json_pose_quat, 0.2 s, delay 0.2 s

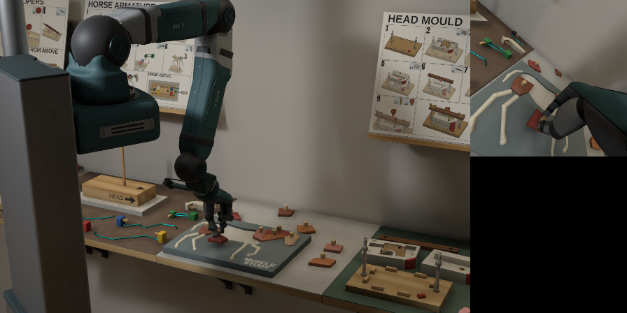R 393 127 62, 0 0 -100, 95 32 0, 3, tips 15 33 124, 16 57 125, 6 44 69. Camera -473 -1338 820, 50 80 -31, 84 -54 -2
{"arm": {"position": [0.393, 0.127, 0.062], "rotation": [0.001, 0.582, 0.813, -0.002], "gripper": 0.003, "thumb": [0.015, 0.033, 0.124], "index": [0.016, 0.057, 0.125], "middle": [0.006, 0.044, 0.069]}}

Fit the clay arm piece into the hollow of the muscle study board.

{"arm": {"position": [0.456, 0.112, 0.066], "rotation": [0.025, 0.574, 0.818, -0.026], "gripper": 0.000, "thumb": [0.015, 0.034, 0.123], "index": [0.016, 0.055, 0.124]}}
